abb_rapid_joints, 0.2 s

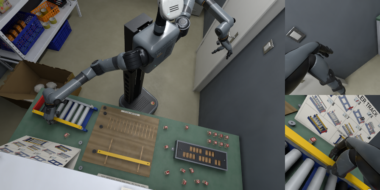R joints -48 23 75 74 68 -55 -30, -161 -770 94, -1 -2 -100, 44 -90 1, 24, tips 16 27 123, 25 67 125, 6 67 125, -13 42 61. L joints 89 138 -97 128 -101 51 -140, 399 442 324, 0 0 -100, -90 -43 0, 96, tips 17 13 122, 29 -106 123, 6 -107 125, -18 -107 121. Torso joints 798. Base. Camera 426 -621 1178, -23 37 -90, 72 68 9
T_ROB_R: MoveAbsJ [-47.7,23.4,75.2,73.5,68.2,-55.4,-30.4], vmax, fine, tool0;
T_ROB_R: g_MoveTo 23.8;
T_ROB_R: Set_thumb [16.2,26.9,123.5];
T_ROB_R: Set_index [25.4,67.3,125.0];
T_ROB_R: Set_middle [5.6,67.1,124.9];
T_ROB_R: Set_ring [-13.4,41.9,60.7];
T_ROB_L: MoveAbsJ [89.2,138.4,-97.5,128.2,-100.7,50.7,-139.5], vmax, fine, tool0;
T_ROB_L: g_MoveTo 96.0;
T_ROB_L: Set_thumb [16.9,12.6,122.0];
T_ROB_L: Set_index [29.1,-106.0,123.5];
T_ROB_L: Set_middle [5.6,-106.9,124.6];
T_ROB_L: Set_ring [-18.0,-107.0,121.0];
Set_torso [798.1];
Set_base [0.0,0.0,0.0];

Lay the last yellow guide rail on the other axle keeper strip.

T_ROB_R: MoveAbsJ [-48.9,21.5,74.9,80.4,65.9,-57.0,-25.1], vmax, fine, tool0;
T_ROB_R: g_MoveTo 24.6;
T_ROB_R: Set_thumb [17.2,25.9,123.5];
T_ROB_R: Set_index [25.2,67.4,124.9];
T_ROB_R: Set_middle [5.6,67.2,124.8];
T_ROB_R: Set_ring [-13.4,40.9,65.7];
T_ROB_L: MoveAbsJ [89.2,138.3,-97.6,128.1,-100.7,50.7,-139.6], vmax, fine, tool0;
Set_base [0.1,0.0,0.0];
